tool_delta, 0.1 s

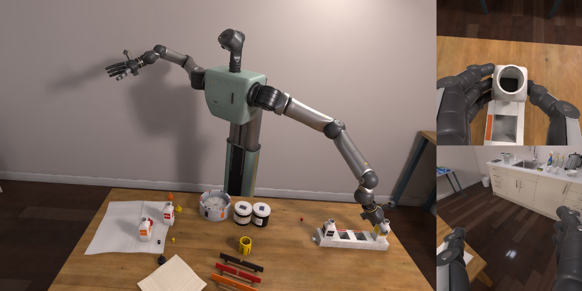R -571 398 1484, -75 34 -57, -61 -3 79, 126, tips 0 -75 145, 23 74 147, 0 74 147, -23 74 147. L 809 892 878, 62 78 1, -3 4 -100, 39, tips 0 29 144, 23 -28 146, 0 -28 147, -23 -28 147. Base. Camera 1007, 2 49 87, 100 -5 0

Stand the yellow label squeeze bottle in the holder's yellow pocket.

R500499500 L490498508500499500485t500485496i500508498m500509498r500510498 B500500500
